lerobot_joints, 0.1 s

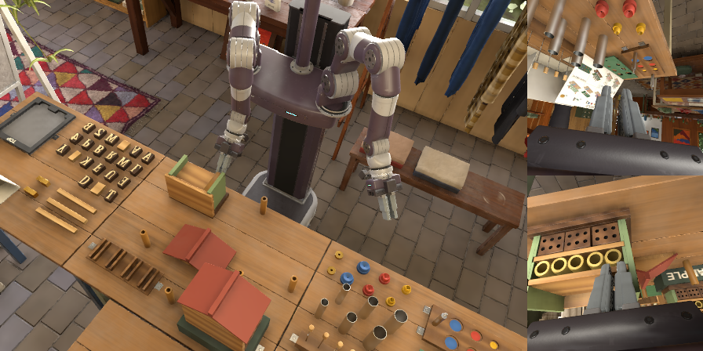R joints -29 26 59 106 22 -48 6, 386 -80 131, 62 2 -79, -4 100 -1, 8. L joints 49 7 47 111 0 -35 0, 348 525 281, 50 58 -65, -76 65 1, 14. Torso joints 835. Base. Camera 1163 461 1352, -55 -26 -80, -50 87 6
{"right_j1.pos": -28.9, "right_j2.pos": 26.3, "right_j3.pos": 58.7, "right_j4.pos": 105.9, "right_j5.pos": 22.1, "right_j6.pos": -48.1, "right_j7.pos": 6.2, "right_grip.pos": 9, "left_j1.pos": 49.4, "left_j2.pos": 7.2, "left_j3.pos": 47.2, "left_j4.pos": 111.1, "left_j5.pos": 0.3, "left_j6.pos": -35.4, "left_j7.pos": -0.5, "left_grip.pos": 15, "t1.pos": 834.9, "forward.pos": 0.0, "left.pos": 0.0, "turn_left.pos": 0.0}

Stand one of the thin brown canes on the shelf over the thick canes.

{"right_j1.pos": -28.9, "right_j2.pos": 26.3, "right_j3.pos": 58.6, "right_j4.pos": 105.9, "right_j5.pos": 22.1, "right_j6.pos": -48.0, "right_j7.pos": 6.1, "right_grip.pos": 10, "left_j1.pos": 49.4, "left_j2.pos": 7.3, "left_j3.pos": 47.2, "left_j4.pos": 111.1, "left_j5.pos": 0.3, "left_j6.pos": -35.4, "left_j7.pos": -0.5, "left_grip.pos": 15, "t1.pos": 834.9, "forward.pos": 0.0, "left.pos": 0.0, "turn_left.pos": 0.0}
